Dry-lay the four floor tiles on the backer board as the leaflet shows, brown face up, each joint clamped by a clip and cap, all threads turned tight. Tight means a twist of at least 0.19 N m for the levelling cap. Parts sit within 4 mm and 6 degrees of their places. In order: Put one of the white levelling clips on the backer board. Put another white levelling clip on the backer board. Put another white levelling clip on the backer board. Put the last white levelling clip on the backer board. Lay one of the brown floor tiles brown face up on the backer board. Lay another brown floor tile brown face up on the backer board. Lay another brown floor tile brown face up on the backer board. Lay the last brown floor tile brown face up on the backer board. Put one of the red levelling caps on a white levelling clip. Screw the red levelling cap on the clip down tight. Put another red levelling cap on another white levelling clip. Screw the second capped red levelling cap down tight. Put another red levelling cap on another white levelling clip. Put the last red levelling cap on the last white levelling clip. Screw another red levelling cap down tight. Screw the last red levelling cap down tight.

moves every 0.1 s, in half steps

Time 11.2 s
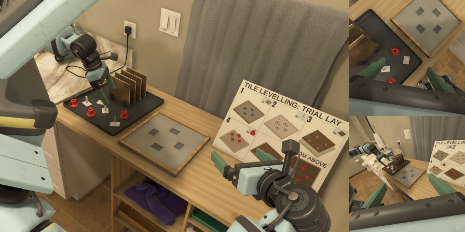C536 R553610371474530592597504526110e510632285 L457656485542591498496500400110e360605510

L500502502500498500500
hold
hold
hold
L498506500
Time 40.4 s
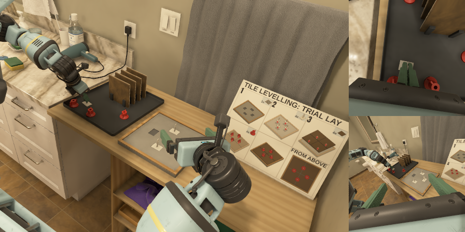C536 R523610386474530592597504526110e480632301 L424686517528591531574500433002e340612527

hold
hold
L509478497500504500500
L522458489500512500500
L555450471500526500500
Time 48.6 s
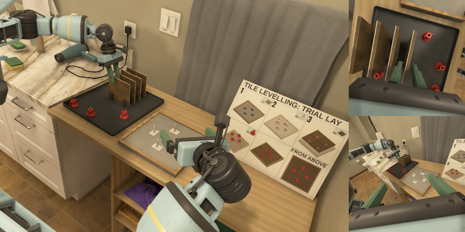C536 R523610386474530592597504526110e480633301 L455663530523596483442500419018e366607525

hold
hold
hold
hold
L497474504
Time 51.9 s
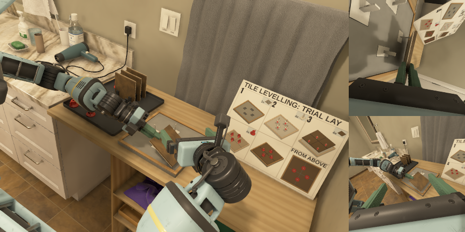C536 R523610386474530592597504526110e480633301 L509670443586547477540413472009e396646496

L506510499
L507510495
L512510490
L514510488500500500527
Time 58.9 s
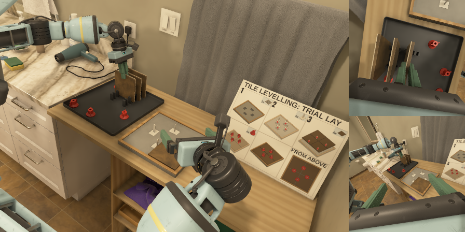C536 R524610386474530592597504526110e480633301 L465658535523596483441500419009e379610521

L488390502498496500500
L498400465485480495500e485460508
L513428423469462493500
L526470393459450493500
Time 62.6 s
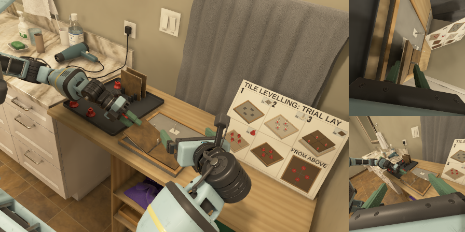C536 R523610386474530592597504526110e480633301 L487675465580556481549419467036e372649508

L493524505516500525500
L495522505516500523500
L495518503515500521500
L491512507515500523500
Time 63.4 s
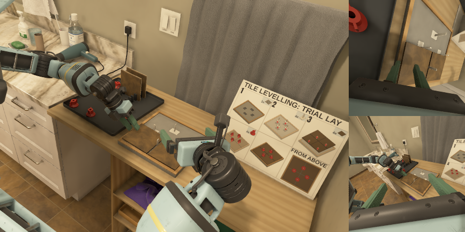C536 R523610386474530592597504526110e480632301 L484681468555583498572451451036e386640508

L507502495
L510502491
L511502494
hold
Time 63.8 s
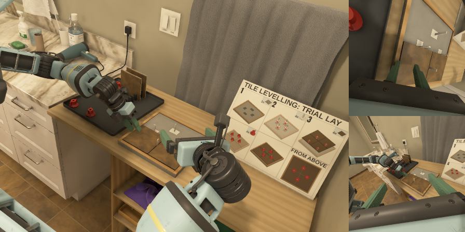C536 R523610386474530592597504526110e480632301 L486681466554584499573452451036e389639506

hold
L496498501
L491498505
L493498505
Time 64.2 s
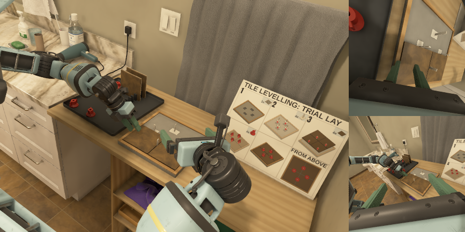C536 R523610386474530592597504526110e480632301 L485681467554584499573452451036e388639506

hold
hold
hold
L491480505500502500500
L481458515504510501495
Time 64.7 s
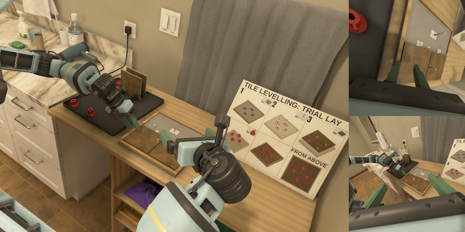C536 R523610386474530592597504526110e480633301 L484678468554584498572453449036e388639507

L476440545510526500500
L473432577514542498500
L474434597519554497500
L475444603523562498500e448438546
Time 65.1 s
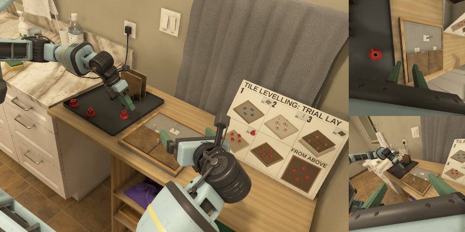C536 R523610386474530592597504526110e480632301 L478665485554584491549460423031e378628517

L479450602523562498500e458440536
L480456596522562500500
L482460594524562500500
L482464596525564498500
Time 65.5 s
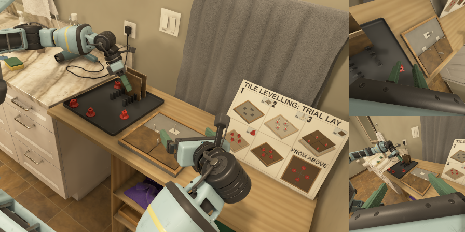C536 R523610386474530592597504526110e480633301 L474656503549586482513473405031e371618522

L481466602523564498500
L482468607523562498500
L484472607523560498500
L485480601521554497500
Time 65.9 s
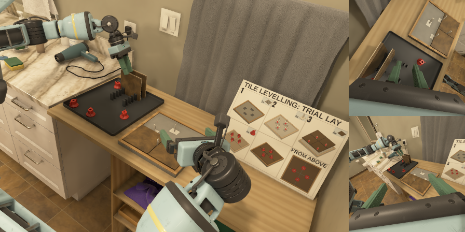C536 R523610386474530592597504526110e480633301 L470648529540588475463491408031e373613522

L488488599518546499500
L493504578514534498500
L497518552512524500500
L500518526508512501500
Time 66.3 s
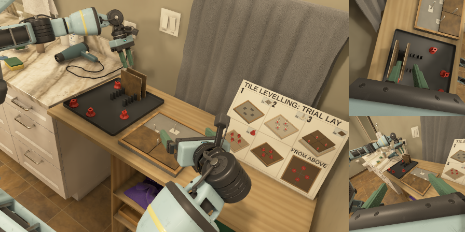C536 R523610386474530592597504526110e480633301 L468649544535590474443499418031e383609519

L501506508
hold
hold
L488520510500500500495
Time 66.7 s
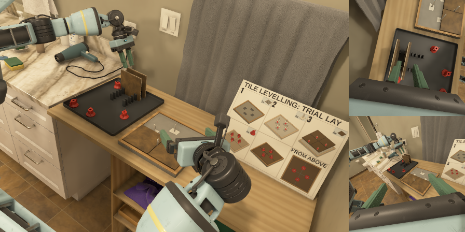C536 R523610386474530592597504526110e480633301 L468650545535591475442500419031e384609519

L479542517
L486548512
L498544502
L507536495
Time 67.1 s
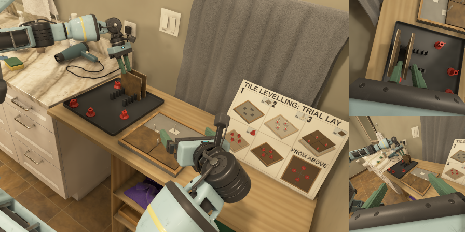C536 R523610386474530592597504526110e480633301 L466659547535590475442500419026e382613519

L509530493
L507514497
hold
L500500500
L500500498500500500474
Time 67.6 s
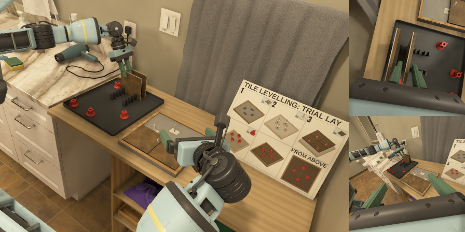C536 R523610386474530592597504526110e480633301 L467663546535590475442500419026e383615518

hold
hold
hold
hold
hold
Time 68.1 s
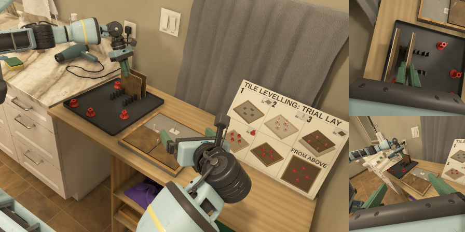C536 R523610386474530592597504526110e480633301 L467663546535590475442500419009e383615518

L495478503
L490450509
L486414512
L485394508498498498500
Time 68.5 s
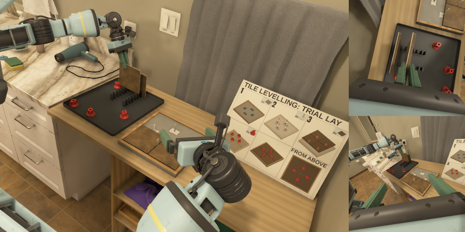C536 R523610386474530592596504526110e480633301 L465650548534591475442500418009e381610520

L512408474490488496500
L545436434479474494500
L570468408470466495500
L577486401467460493500
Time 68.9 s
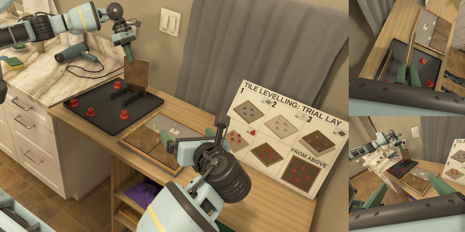C536 R523610386474530592597504526110e480633301 L475639533543585469460487409009e382607520

L580496398465456492500
L579502402461452492500
L579506402459450491500
L581512404459448491500
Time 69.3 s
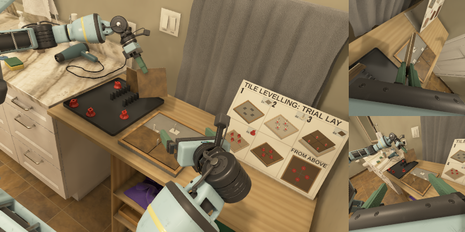C536 R523610386474530592596504526110e480633301 L493640511560572465493461408009e385614517

L580514406457446491500e519532485
L578520407457448491500e523530482
L575524411459450491500
L573530415459450491500
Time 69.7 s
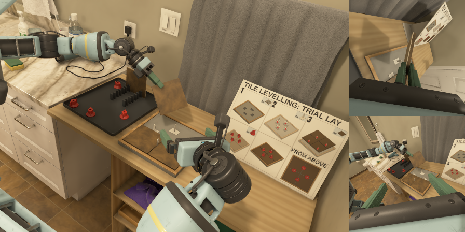C536 R523610386474530592596504526110e480633301 L508644494574560470520438425009e390621513

L572538419461452492500
L570548420463456492500
L563564425467458493500
L555576436471462493500
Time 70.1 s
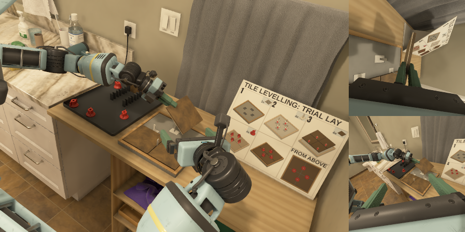C536 R523610386474530592597504526110e480633301 L524657475586549485539418459009e400631502

L535570459477472492500
L515556480485482495500
L505532497494490497500
hold
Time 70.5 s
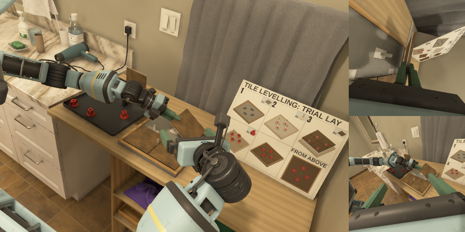C536 R523610386474530592597504526110e480633301 L528667471589545491542414472009e403641491

L500500502
hold
L498500500
L498506498498500498500
L498512498
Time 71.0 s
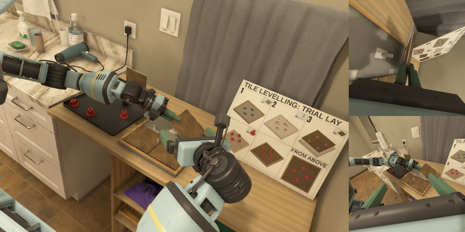C536 R523610386474530592597504526110e480633301 L528668471589545491541413472009e403642491

L499514496499500496500
L499510494
L503508492
L507508493
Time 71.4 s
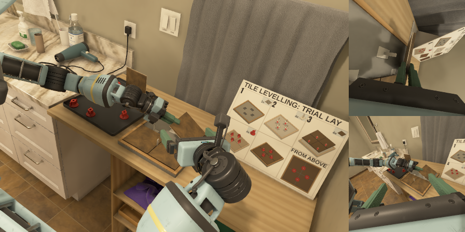C536 R523610386474530592597504526110e480633301 L528671470589544491540413473009e403644490

L511510492
L514510490500500500527
L511504492
hold
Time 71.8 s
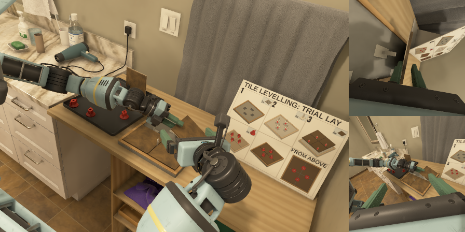C536 R523610386474530592597504526110e480633301 L531672468589544491540413472032e406644487

hold
L500502502502500502500
L497514504511500518500
L495524503523500534500
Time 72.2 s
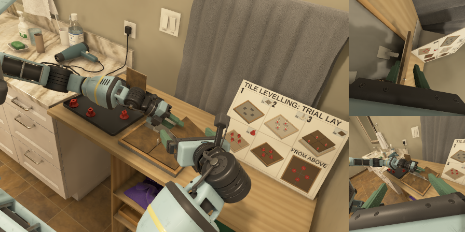C536 R523610386474530592597504526110e480633301 L530675469585553494548419467036e407642486

L493530503530502541500e542448481
L491532505529500543500
L493526505528500541500
L493524503524500536500
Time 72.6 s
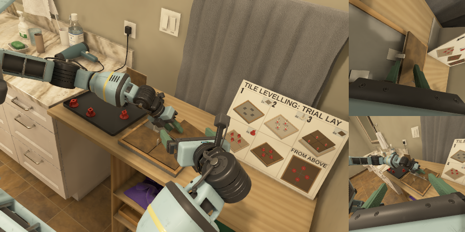C536 R523610386474530592597504526110e480633301 L529681469565576507569445452036e416632479

L493512505515500523500
L489504504
L489500508
L491500507
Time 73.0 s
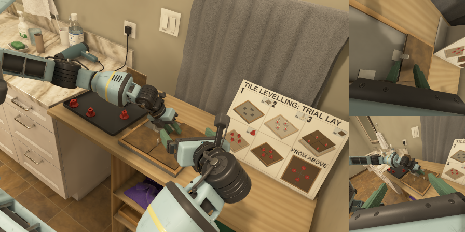C536 R523610386474530592597504526110e480633301 L527683471559580510572452450036e418630477

L498498502
L505500495
L502500498
L496496501
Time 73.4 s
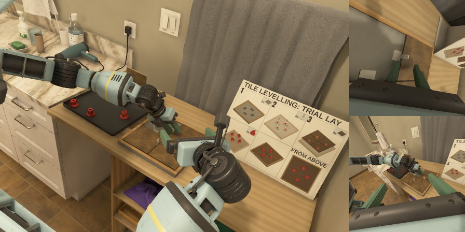C536 R523610386474530592597504526110e480633301 L527682471559580510572452450036e418630477

L495496503
hold
hold
hold
L490478498504506503500
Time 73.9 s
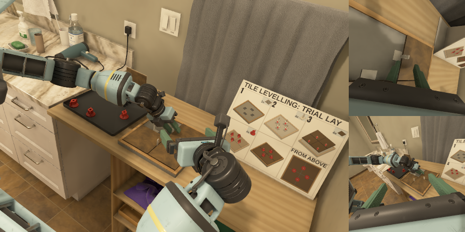C536 R523610386474530592597504526110e480633301 L526682471560580510572452450036e418630478

L482450497509516506505
L482416497522542514500
L485394495537568522500
L494386497542578527500
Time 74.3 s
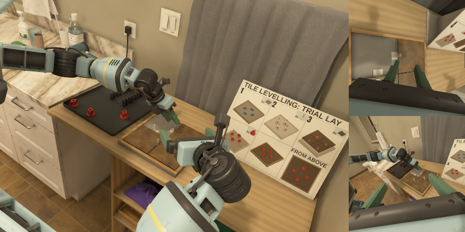C536 R523610386474530592596504526110e480633301 L523665470554584507557469424041e418620484

L504394501540578527500e533404469
L510428502531564521500e529422456
L510466504522544514500
L508494501513524508500
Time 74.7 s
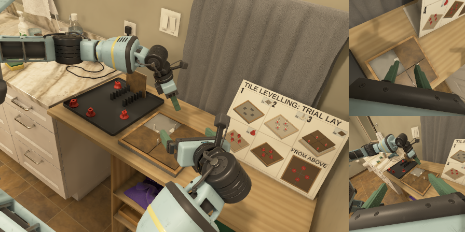C536 R523610386474530592597504526110e480632301 L524650471543590505518496402041e424605477

L504500501
hold
hold
hold
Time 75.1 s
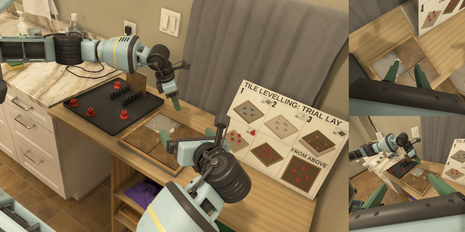C536 R523610386474530592597504526110e480633301 L524650471542591505514499401041e424604474

B505497500
B514490500
B521484500
B522484500
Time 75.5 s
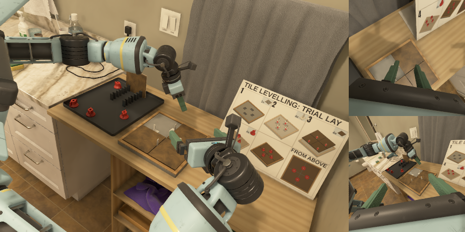C536 R529610386474530592597504526110e486632300 L530649470542590505514499401041e431604474

B514491500
hold
hold
hold
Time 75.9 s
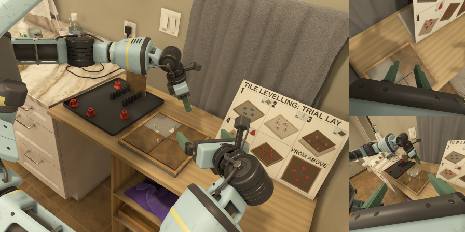C536 R533610385474530592596504526110e491633300 L534649470542590505514499401041e435604474

hold
hold
hold
hold
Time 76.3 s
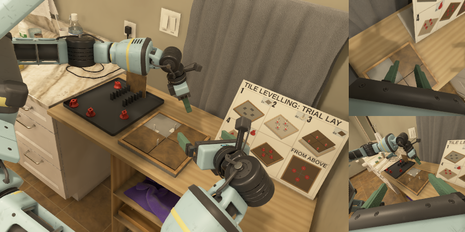C536 R534610385474530592597504526110e490633300 L535650470542591505514499401041e435604474

hold
hold
L492486513500504500500
L476470533500508500490
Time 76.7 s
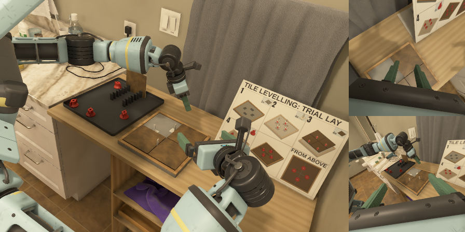C536 R534610385474530592597504526110e490633300 L534649471542591505513499401041e434604475

L455464564500512500500
L437472585500518500500
L429478600500524500500
L427486599500528502500
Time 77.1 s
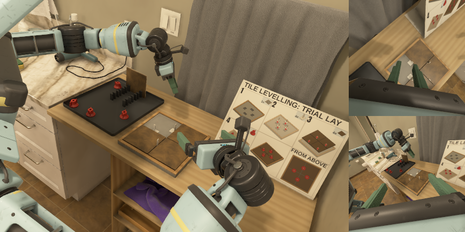C536 R534610385474530592597504526110e490633300 L520642491543590499497500400031e422603495

L427492599500528502500
L427496599500528500500
L427498599498530500500
L427500599498532502500
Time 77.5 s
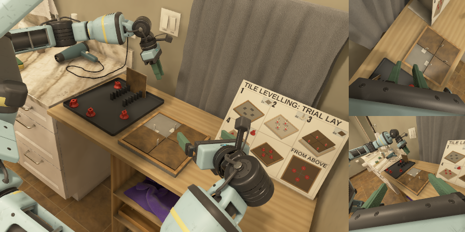C536 R534610385474530592597504526110e490633300 L506641509542590490478500402031e407605510

L427504599500530502500
L427506597502528500500
L427510599500528500500
L427514599500528500500
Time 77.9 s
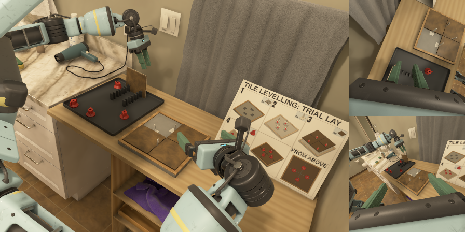C536 R534610385474530592597504526110e490633300 L488642534538590480455499411031e397606517

L429520600500526500500
L434526593502522500500
L452532567502516500500
L473534542502510500500
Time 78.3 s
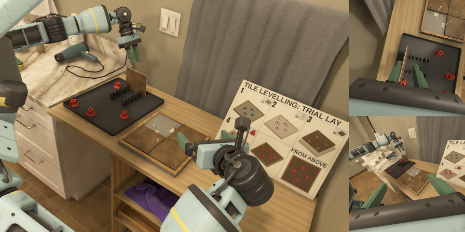C536 R534610385474530592597504526110e490633300 L476647550535590475443500418031e396606517

L489524518
hold
hold
hold
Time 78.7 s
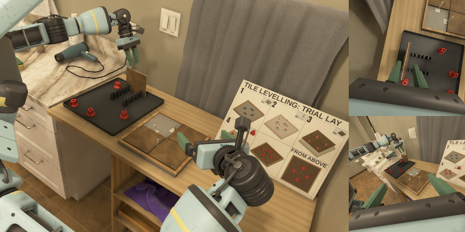C536 R534610385474530592597504526110e490633300 L474650553535590475441500419031e397606517

L506522499500500502495
L511544496
L513550492
L511540492
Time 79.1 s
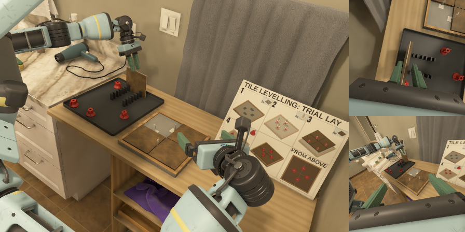C536 R534610385474530592597504526110e490633300 L477658552534591475441499419026e400609515

L511532492
L509526493
hold
L502506498
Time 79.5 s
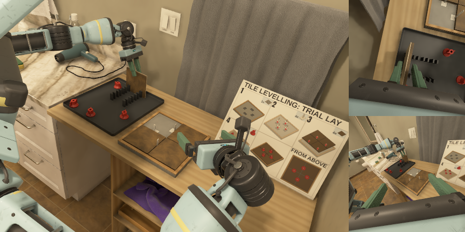C536 R534610385474530592597504526110e490633300 L478663550534591475441500419026e401611513

hold
L500500500500500500474
hold
hold
hold
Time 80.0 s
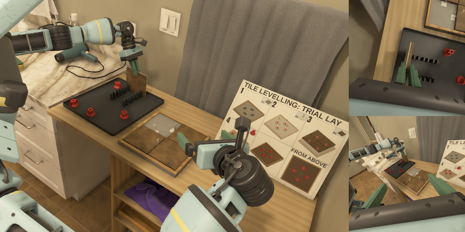C536 R534610385474530592597504526110e490633300 L478663550534591475441500419009e402611513

hold
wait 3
L495478503
L491450507
L484414512
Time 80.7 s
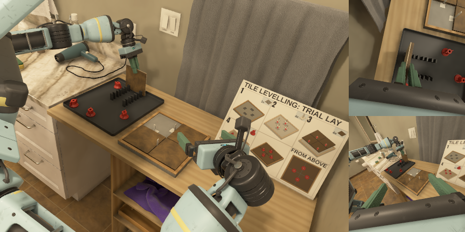C536 R534610385474530592596504526110e490633300 L478660551534591475441499419009e400609514

L480392509498498500500
L492386485488484496500
L512396453477470494500
L531422424466460494500
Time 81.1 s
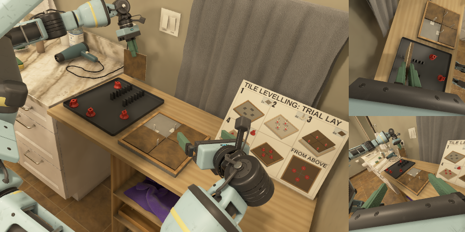C536 R534610385474530592596504526110e490633300 L475638549537589473449495414009e394602518

L547444400461452494500
L553470389457446493500
L553486387455444491500
L555506387453442490500
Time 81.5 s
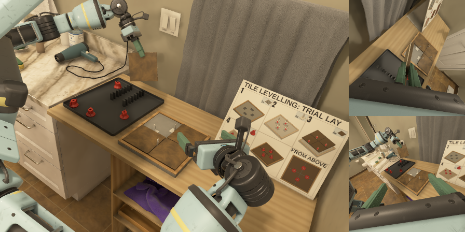C536 R534610385474530592596504526110e490633300 L485628528553577465482470406009e385608521

L556524394451440490500
L552542407453442490500
L546556420457444493500
L539572433457448493500
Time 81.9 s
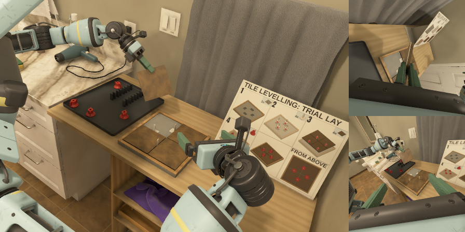C536 R534610385474530592596504526110e490633300 L498636504575560472522437426009e381618522

L533584445459452491500e497570481
L525598458461454492500e497600467
L519604473463454492500e495606459
L510598486471462493500
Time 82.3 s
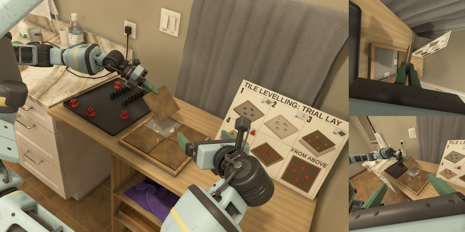C536 R534610385474530592597504526110e490633300 L504656495586549485540418459009e381637515

L505574493481476495500
L500544498490488498500
L500518500
L500502502498498498500
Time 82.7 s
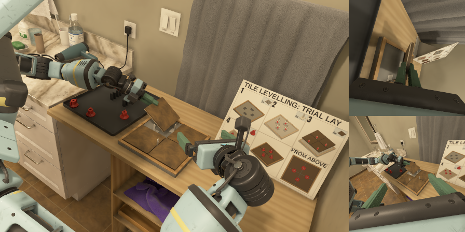C536 R534610385474530592597504526110e490632300 L505667494588546491542414471009e380646511

hold
hold
L500504498
L499512496499500496500
